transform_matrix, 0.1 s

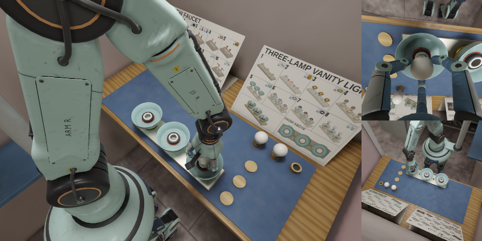R 271 -139 134, 0 1 -100, 41 91 1, 44, tips 0 -30 147, 27 15 147, -25 15 147. Base. Camera 41 -279 743, 39 42 -82, 69 -72 -4
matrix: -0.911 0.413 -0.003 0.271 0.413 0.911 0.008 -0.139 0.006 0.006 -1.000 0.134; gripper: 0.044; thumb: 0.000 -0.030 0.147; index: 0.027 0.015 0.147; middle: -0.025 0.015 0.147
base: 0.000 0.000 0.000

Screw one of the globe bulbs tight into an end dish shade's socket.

matrix: -0.596 0.803 -0.006 0.271 0.803 0.596 0.004 -0.139 0.007 -0.002 -1.000 0.134; gripper: 0.027; thumb: 0.000 -0.016 0.143; index: 0.014 0.008 0.142; middle: -0.014 0.008 0.142
